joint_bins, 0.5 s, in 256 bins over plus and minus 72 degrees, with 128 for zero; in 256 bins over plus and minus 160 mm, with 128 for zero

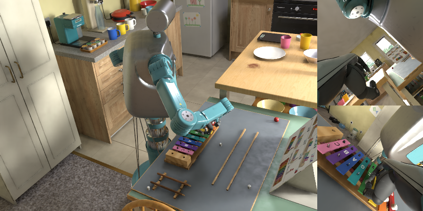R joints 29 67 -47 117 98 -91 -105, 248 -292 57, -3 1 -100, -82 57 3, 2, tips 18 34 106, 18 58 108, 6 45 63. L joints -58 5 54 127 139 -76 -98, 158 321 181, 59 -49 -64, -49 41 -77, 19, tips 16 -23 106, 17 -71 108, 7 -44 74. Torso joints 327. Base. Camera 46 -1584 1098, -1 84 -54, 99 -5 -9

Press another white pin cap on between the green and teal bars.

129 129 129 130 129 127 130 0 129 130 126 129 126 126 128 128 128 128 128 128 128 128 128 128 52 128 128 128 128 128 128 128 128 128 128 128 128 128
